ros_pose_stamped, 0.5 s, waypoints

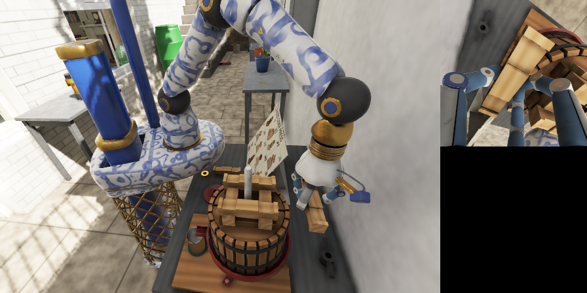R 348 -411 308, -3 1 -100, -94 34 3, 21, tips 0 -28 146, 6 12 141, -6 12 141. Base. Camera 117 -675 701, 10 80 -58, 98 -18 -8
pose: {position: {x: 0.3480, y: -0.4111, z: 0.3084}, orientation: {x: 0.576, y: -0.817, z: -0.013, w: 0.008}}
gripper: {position: 0.0207}
thumb: {thumb_x: 0.0000, thumb_y: -0.0279, thumb_z: 0.1463}
index: {index_x: 0.0063, index_y: 0.0121, index_z: 0.1405}
middle: {middle_x: -0.0062, middle_y: 0.0121, middle_z: 0.1406}
base: {forward: 0.0000, left: 0.0000, turn_left: 0.000}

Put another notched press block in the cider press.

pose: {position: {x: 0.2744, y: -0.3780, z: 0.3759}, orientation: {x: 0.576, y: -0.817, z: -0.014, w: 0.007}}
gripper: {position: 0.0058}
thumb: {thumb_x: 0.0000, thumb_y: -0.0018, thumb_z: 0.1348}
index: {index_x: -0.0035, index_y: -0.0020, index_z: 0.1320}
middle: {middle_x: 0.0038, middle_y: -0.0020, middle_z: 0.1321}
base: {forward: -0.0002, left: 0.0001, turn_left: 0.000}
